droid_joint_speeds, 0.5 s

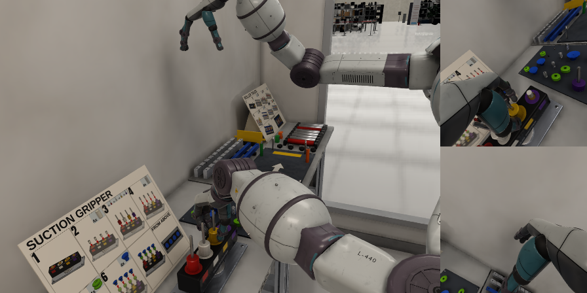R joints 97 11 -34 76 33 -111 31, 836 -52 582, 0 0 -100, 100 0 0, 119, tips 21 -14 152, 30 130 154, 6 130 155. L joints 39 64 -34 114 58 -59 16, 626 333 109, 0 0 -100, -92 39 0, 34, tips 21 -32 152, 34 -92 154, 8 -80 152. Torso joints 543. Base. Camera 261 1032 670, 40 -84 -36, -91 -42 -4

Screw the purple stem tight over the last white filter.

[0.00, 0.00, 0.00, 0.00, 0.00, 0.00, 0.00, 0.00, 0.000, 0.000, 0.000, 0.000, 0.000, 0.000, 0.000, 0.000, 0.000, 0.00, 0.00, 0.00, 0.00, 0.00, 0.00, 0.00, 0.67, -0.001, 0.000, 0.001, 0.000, 0.010, -0.001, 0.000, 0.002, 0.003, 0.000, 0.000, 0.000, 0.000]
